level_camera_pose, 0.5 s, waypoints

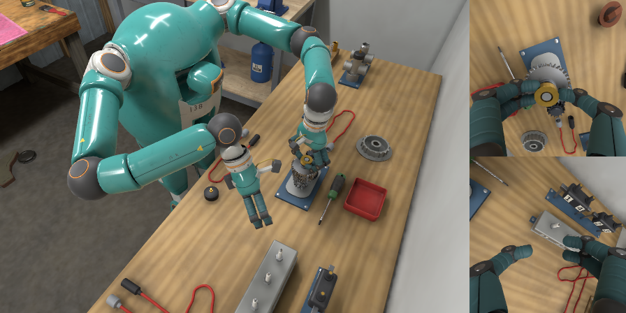R 69 646 402, 38 87 -32, 3 -35 -93, 42, tips 0 -30 129, 12 29 131, -12 29 131. L 206 695 611, 0 100 0, -61 0 79, 25, tips 0 22 129, 12 -19 131, -12 -22 131. Base. Camera 818, 0 74 67, 100 0 0
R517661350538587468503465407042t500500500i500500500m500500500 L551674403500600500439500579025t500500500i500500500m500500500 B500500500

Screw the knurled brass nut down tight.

R517661351 L552674403500600500493500600010t500493497i500504498m500507497
